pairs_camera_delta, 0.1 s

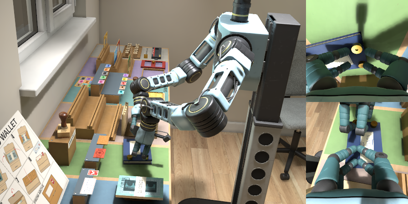R -44 141 1463, 5 94 -33, -99 0 -13, 0, tips 18 -6 130, 19 7 130, -19 8 129, -19 -5 129. L -49 208 1373, -22 87 44, -19 40 -89, 27, tips 19 22 109, 19 -21 109, -19 -21 109, -19 21 109. Base. Camera 795, 6 -90 -42

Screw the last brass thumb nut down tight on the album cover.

R: position x=+0 y=+2 z=+1 rotation rx=+0.1 ry=+0.1 rz=-0.1 thumb thumb_x=+0 thumb_y=+1 thumb_z=-1 index index_x=+0 index_y=-3 index_z=-2 middle middle_x=+0 middle_y=-2 middle_z=+0 ring ring_x=+0 ring_y=+2 ring_z=-1 | L: position x=+2 y=+6 z=-12 rotation rx=+2.0 ry=-33.6 rz=-15.3 grip=+1 thumb thumb_x=+0 thumb_y=+0 thumb_z=+0 index index_x=+0 index_y=+0 index_z=+0 middle middle_x=+0 middle_y=+0 middle_z=-1 ring ring_x=+0 ring_y=+0 ring_z=+0 | base forward=+0 left=+0 turn_left=+0.0
